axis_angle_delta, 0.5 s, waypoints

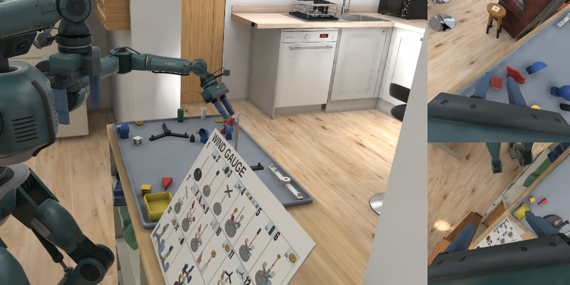R 377 -176 1140, 0 0 -100, 0 100 0, 110. L 518 571 889, 64 -20 -74, -29 -96 1, 36. Base. Camera 863 -897 1450, -24 88 -41, 96 28 4

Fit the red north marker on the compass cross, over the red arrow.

left position: 0.0 0.0 -3.3
base: 0.0 0.0 0.0
